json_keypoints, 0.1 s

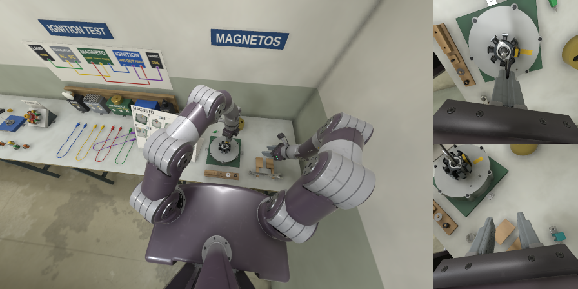R 428 -242 934, 39 48 -79, 77 -64 -1, 40. L 466 -16 967, 0 0 -100, 90 -45 0, 3. Base. Camera 9 6 1688, 49 6 -87, 11 -99 0
{"right": {"points": [381.1, -298.9, 1028.6, 404.9, -222.3, 934.4, 451.1, -261.1, 933.9]}, "left": {"points": [466.3, -15.3, 1086.9, 476.1, -21.0, 966.9, 455.3, -10.6, 967.0]}, "base": [0.0, 0.0, 0.000]}

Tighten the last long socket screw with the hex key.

{"right": {"points": [381.1, -298.8, 1028.8, 405.0, -222.1, 934.6, 451.2, -261.0, 934.0]}, "left": {"points": [468.0, -14.8, 1087.0, 476.7, -15.0, 966.9, 456.7, -16.5, 967.2]}, "base": [-0.1, 0.0, 0.000]}
